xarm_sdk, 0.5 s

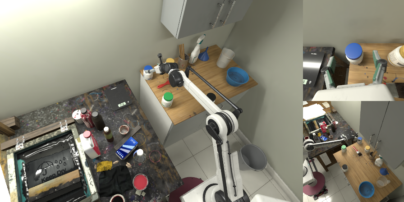R 1031 -29 141, 74 15 -66, 21 -98 0, 111. Base. Camera 241 457 1101, 45 -30 -84, -45 -89 7
arm.set_servo_cartesian([1030.7, -28.6, 141.4, 179.9, -48.9, 12.0])
arm.set_gripper_position(749)
base.move(0.0, 0.0, 0.0)

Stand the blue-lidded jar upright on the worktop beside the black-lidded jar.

arm.set_servo_cartesian([1075.7, -19.4, 102.5, 179.7, -49.1, 11.9])
base.move(0.0, 0.1, 0.0)
